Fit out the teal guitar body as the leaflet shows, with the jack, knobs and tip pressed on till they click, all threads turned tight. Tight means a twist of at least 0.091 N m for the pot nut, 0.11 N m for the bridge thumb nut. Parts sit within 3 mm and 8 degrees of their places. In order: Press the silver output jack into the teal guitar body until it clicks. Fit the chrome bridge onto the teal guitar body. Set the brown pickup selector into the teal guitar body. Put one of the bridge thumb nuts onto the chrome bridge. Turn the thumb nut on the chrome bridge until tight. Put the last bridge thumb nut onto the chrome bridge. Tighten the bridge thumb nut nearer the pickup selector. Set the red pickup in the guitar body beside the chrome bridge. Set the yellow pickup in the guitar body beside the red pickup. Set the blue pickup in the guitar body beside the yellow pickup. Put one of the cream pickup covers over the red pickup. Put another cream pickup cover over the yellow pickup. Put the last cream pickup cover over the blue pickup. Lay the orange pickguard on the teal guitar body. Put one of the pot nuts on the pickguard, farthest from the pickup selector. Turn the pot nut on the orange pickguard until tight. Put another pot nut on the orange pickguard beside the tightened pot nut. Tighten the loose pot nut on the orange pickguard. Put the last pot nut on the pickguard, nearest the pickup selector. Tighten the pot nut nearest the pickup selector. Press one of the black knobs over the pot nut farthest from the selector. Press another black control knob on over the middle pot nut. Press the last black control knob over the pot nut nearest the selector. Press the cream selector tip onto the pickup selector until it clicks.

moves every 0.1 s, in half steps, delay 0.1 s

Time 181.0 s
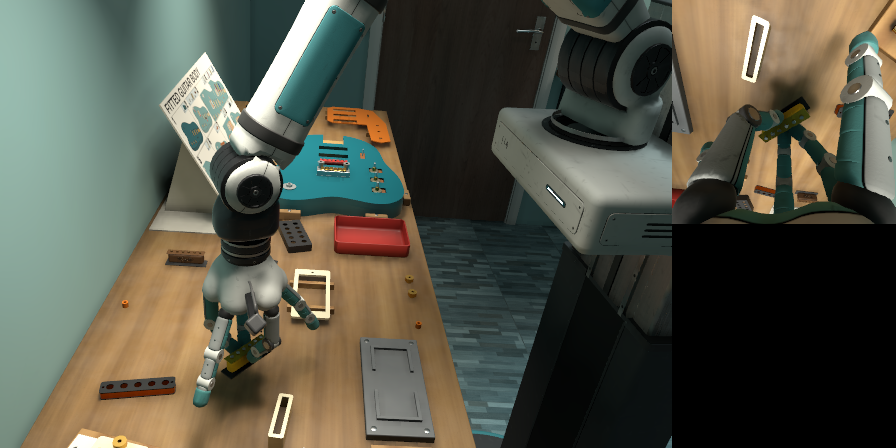C529 R481627397499600500425500566011t500486646i600467640m507510646r493510646l403468641e534483419

R545472603501554497500i495502503
R548488608502560499500
R548496608500560500500i495502503r503492495l502500501
R551498609500558500500
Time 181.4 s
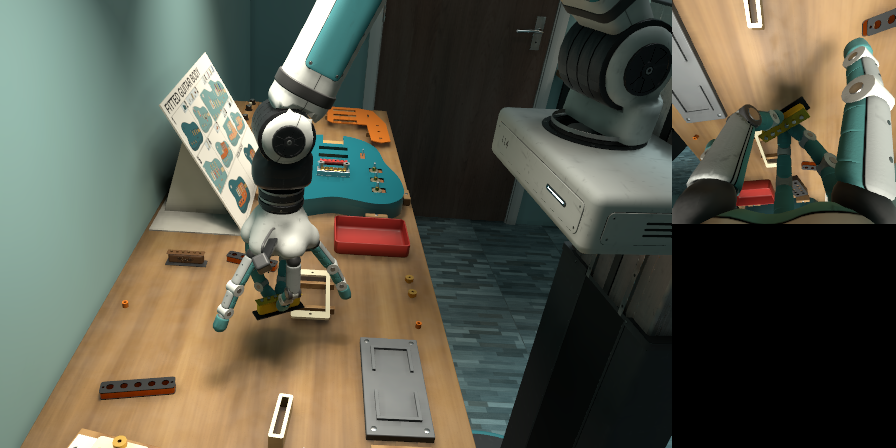C529 R490622418500600500458500591011t500486646i595469642m507510646r493510646l407470644e540473430

R548500604502552499500
R544502592502542499500i498501501m497491495r503492496
R534506575502530499500
R524508553502518499500
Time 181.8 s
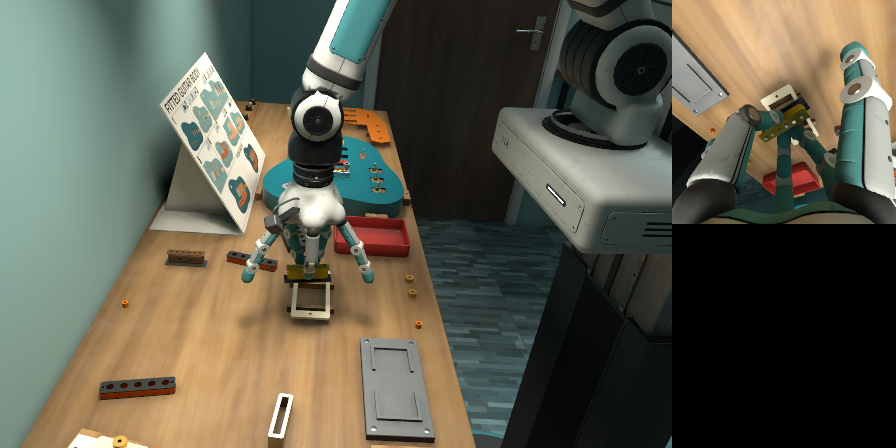C529 R500623441500600499494501600011t500486646i592470644m507510646r493510646l408470644e543468444

R515506531500510500500i498500501
R508502514
hold
hold
